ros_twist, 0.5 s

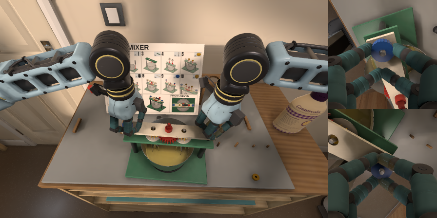R 364 -134 1059, 0 0 -100, 44 -90 0, 0, tips 18 -11 130, 19 2 128, -19 3 128, -19 -11 131. L 378 92 1057, 0 -1 -100, 92 -39 0, 20, tips 19 18 130, 19 -18 131, -19 -4 125, -19 4 125. Base. Head 0 50. Camera 131 0 1428, 64 0 -77, 0 -100 0

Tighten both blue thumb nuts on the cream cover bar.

right_twist: {linear: {x: 0.000, y: 0.000, z: 0.000}, angular: {x: 0.00, y: 0.00, z: 0.00}}
right_gripper: {position: 0.001}
right_thumb: {thumb_x: 0.000, thumb_y: 0.000, thumb_z: 0.000}
right_index: {index_x: 0.000, index_y: 0.000, index_z: 0.000}
right_middle: {middle_x: 0.000, middle_y: 0.000, middle_z: 0.000}
right_ring: {ring_x: 0.000, ring_y: 0.000, ring_z: 0.000}
left_twist: {linear: {x: 0.000, y: 0.000, z: 0.000}, angular: {x: 0.00, y: 0.00, z: 0.00}}
left_gripper: {position: 0.005}
left_thumb: {thumb_x: 0.000, thumb_y: 0.000, thumb_z: 0.000}
left_index: {index_x: 0.000, index_y: 0.000, index_z: 0.000}
left_middle: {middle_x: 0.000, middle_y: 0.000, middle_z: 0.000}
left_ring: {ring_x: 0.000, ring_y: 0.000, ring_z: 0.000}
cmd_vel: {linear: {x: 0.000, y: 0.000}, angular: {z: 0.000}}
head: {pan: 0.00, tilt: 0.00}
